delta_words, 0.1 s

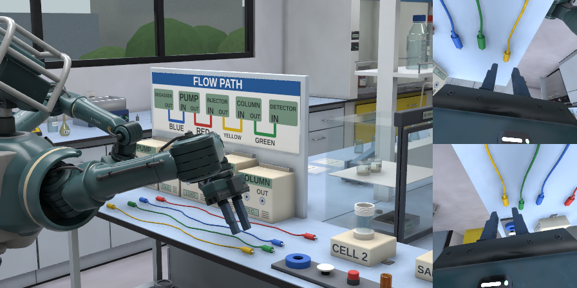R 51 458 1395, 35 88 -32, 67 0 75, 30. L -315 461 1770, -32 88 36, -75 0 -66, 30. Base. Camera 521, 0 18 98, 100 1 0

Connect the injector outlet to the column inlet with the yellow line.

R right 8 down 4 near 5 tipnear 1 cw 3 tipright 1 L left 1 down 3 tipaway 1 ccw 3 tipleft 1 B500500500
